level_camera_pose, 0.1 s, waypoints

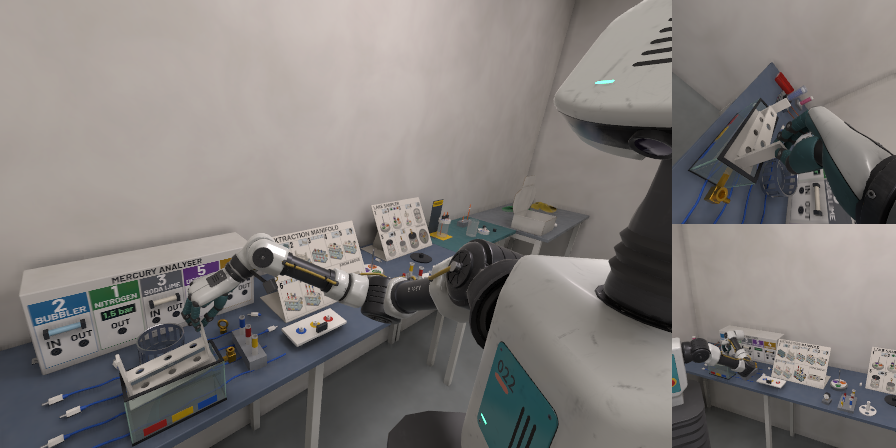R -283 477 608, -31 95 6, -73 -19 -66, 0, tips 15 41 123, 24 54 126, 6 55 125, -10 43 56, -22 42 51. Base. Camera 685, 2 33 95, 100 -7 0
R429619402469595506427481434000t500500500i500500500m500500500r500500500l500500500 B500500500

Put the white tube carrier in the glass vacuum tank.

R431627402470595506427481435000t510546467i491468480m497467472l501500500 B500501500
